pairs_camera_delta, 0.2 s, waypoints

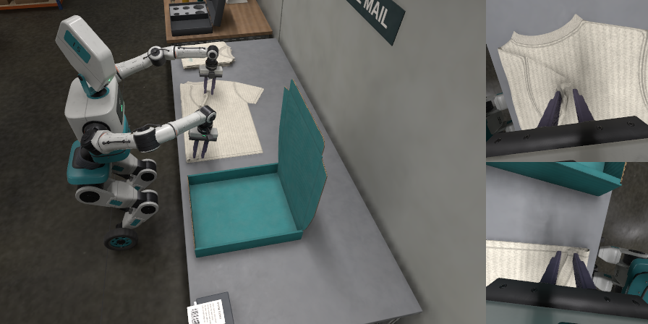R -220 -34 1580, -25 68 69, -95 -3 -31, 30. L -207 -419 1921, -17 68 71, 97 -3 25, 30. Base. Camera 1181, 1 -67 -75

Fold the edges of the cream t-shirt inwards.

R: position x=+0 y=+0 z=+0 rotation rx=+0.0 ry=+0.0 rz=-0.1 | L: position x=+0 y=+0 z=+0 | base forward=+0 left=+0 turn_left=+0.0
